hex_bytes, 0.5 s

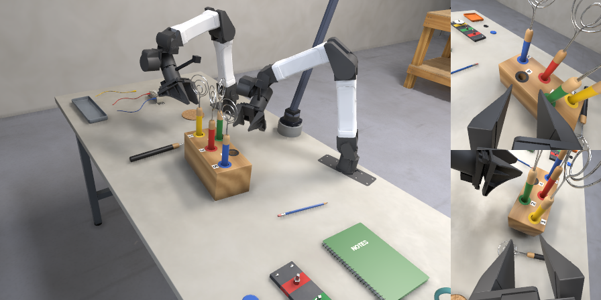R -90 490 1089, 38 74 -55, -52 -32 -79, 50. L 81 511 965, -40 50 -77, -90 -4 44, 50. Camera 676, 3 53 85, 100 -5 0

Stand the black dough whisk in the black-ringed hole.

6917EC94B8C259344D55B97F2F3AB0AA36E75CA561
